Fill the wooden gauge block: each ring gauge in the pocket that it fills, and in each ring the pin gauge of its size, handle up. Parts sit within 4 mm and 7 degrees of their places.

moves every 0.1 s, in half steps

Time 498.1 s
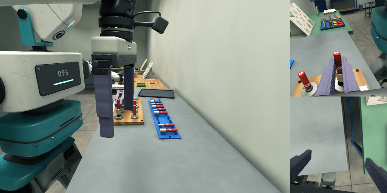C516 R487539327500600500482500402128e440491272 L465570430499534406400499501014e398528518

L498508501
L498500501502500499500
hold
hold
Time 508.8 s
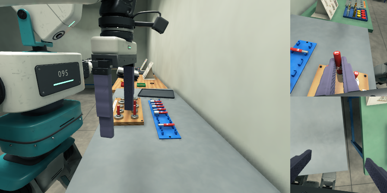C516 R487539327500600500482500402128e440491272 L478553440514551415407478471014e397525518

L451516535480526480500
L452524532482526479500e470530490
L455534530481524477500e479528491
L462548525482522479500e492518496
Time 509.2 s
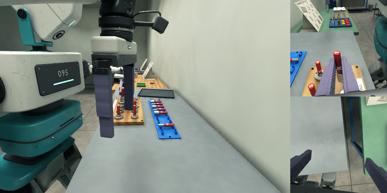C516 R487539327500600500482500402128e440491272 L469557447506537407401490489014e389531516

L470558520485518483500e504518499
L484554512492512489500
L494544505498506494500
L498526501
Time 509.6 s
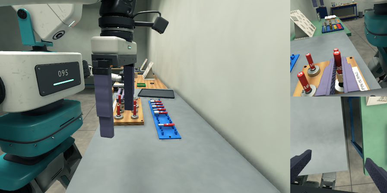C516 R487539327500600500482500402128e440491272 L464569450499527404400500501014e391534516

L500510500
hold
hold
hold
L500502500
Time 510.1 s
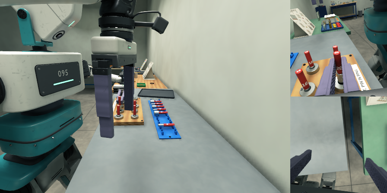C516 R487539327500600500482500402128e440491272 L464571450499528404400501501014e391534516

L500506500
L500508500
L500510500
L500510500
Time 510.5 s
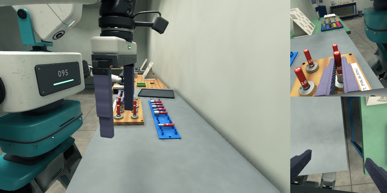C516 R487539327500600500482500402128e440491272 L464572450499528404400501501014e392534516

L500508500
L500508500
L500510500
L500510500
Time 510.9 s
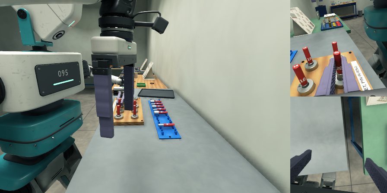C516 R487539327500600500482500402128e440491272 L464574450499528404400501501014e392534516

L500508500
L500508500
L500510500
L500510500
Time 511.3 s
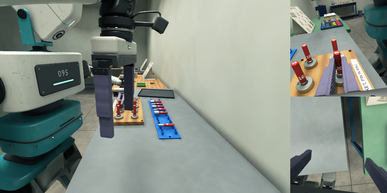C516 R487539327500600500482500402128e440491272 L464576450499528404400501501014e393534516

L500508500
L500504500
hold
hold
L500500500500500500500
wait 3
L500500500500500500517
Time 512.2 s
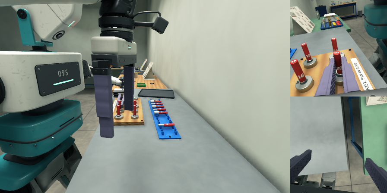C516 R487539327500600500482500402128e440491272 L464577450499528404400500501014e393534516

hold
hold
hold
L500492500
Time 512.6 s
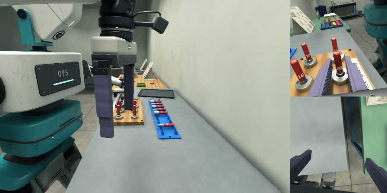C516 R487539327500600500482500402128e440491272 L464577450499527404400500501031e393534516

L500474500503500500500
L500456500508500501500
L501442502518498501500
L508442504525494507500
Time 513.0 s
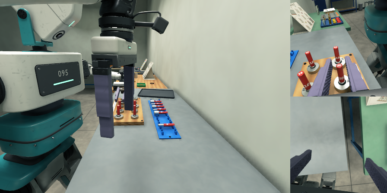C516 R487539327500600500482500402128e440491272 L464567451500537407400499500031e390532516

L522452504525486514500
L536464506521478519500
L545478507518476521500
L547490508518474521500
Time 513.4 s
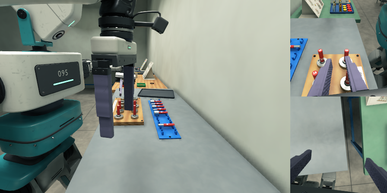C516 R487539327500600500482500402128e440491272 L472560452507553415402486483031e392527517

L549496509518474521500e529488509
L547500510520476520500
L547504510520476520500
L549506509520474520500
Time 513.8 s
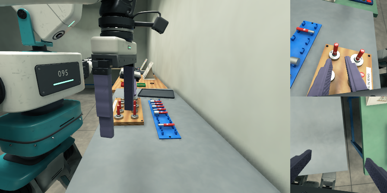C516 R487539327500600500482500402128e440491272 L482560454512566426411475462031e400523519

L547504510520474520500
L547504510520474520500
L547504510520474520500
L544504510518476521500
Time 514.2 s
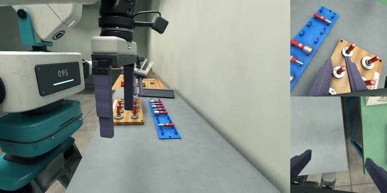C516 R487539327500600500482500402128e440491272 L493561456514579440424469442031e411521520

L545504511520476520500
L545506511521474522500
L543504511521474522500
L543504511520476520500
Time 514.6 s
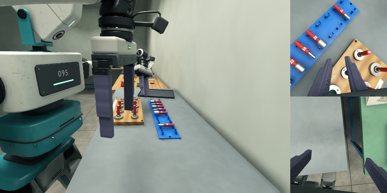C516 R487539327500600500482500402128e440491272 L502562459509589455442468425031e427521519

L543506511520476520500
L543508511520474520500
L541510509521476522500
L541510509522476521500
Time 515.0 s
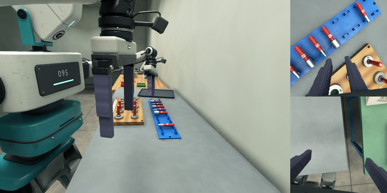C516 R487539327500600500482500402128e440491272 L512564461501595469462472412031e445523514

Re499500498 L541514509521476519500e571496465
L540516511520476520500
L537520510520476520500
L534524510522476521500
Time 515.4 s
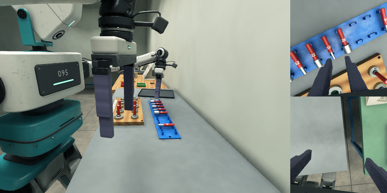C516 R487539327500600500482500402128e440491272 L520568463490598483484482403031e460523506

L531528509522476521500
L525534507520476520500
Re500500500 L517540507519476519500e541496461
L515544507516480515500e528494467
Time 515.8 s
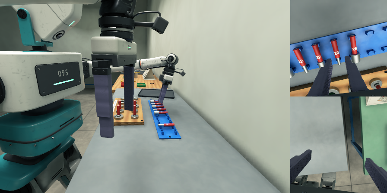C516 R487539327500600500482500402128e440491272 L525575465477597494501494400031e471523496

L510542503511488509500
L504534502506494505500
L501518502
hold
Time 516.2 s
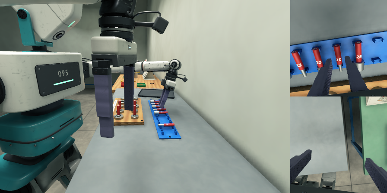C516 R487539327500600500482500402128e440491272 L526582465472596498508500400031e474524492

L500500500502500499500
hold
L500500500
L500506500
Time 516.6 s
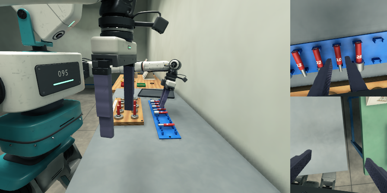C516 R487539327500600500482500402128e440491272 L526582465473596498508500400031e474524492

L500524500
L500536500
L500536500
L500526500
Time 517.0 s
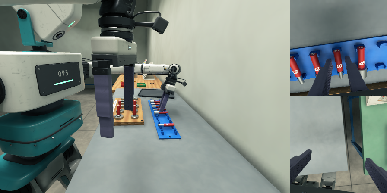C516 R487539327500600500482500402128e440491272 L526588465473596498508500400031e474526492

hold
hold
L500500500500500500477
L500500500
hold
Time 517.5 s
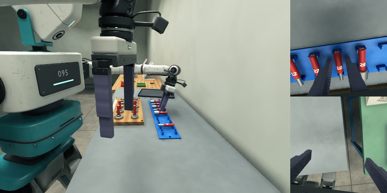C516 R487539327500600500482500402128e440491272 L526589465473596498508501400031e474526492

hold
hold
hold
L500498500
L500480500499500498500
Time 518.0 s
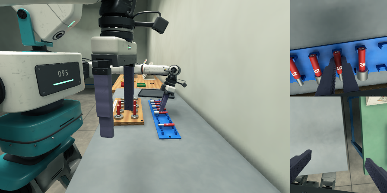C516 R487539327500600500482500402128e440491272 L526589465473596498508500400014e474526492

L500460500498502497500
L496450501493508490500
L490450500487514485500
L483456500483518480500
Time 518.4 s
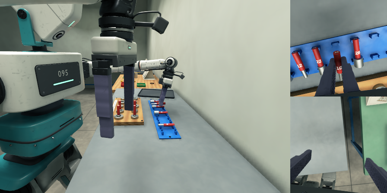C516 R487539327500600500482500402128e440491272 L525578465481598493500493400014e470524497

L476464500481520477500
L470472502480522475500
L467478502480522475500
L465482503481522477500
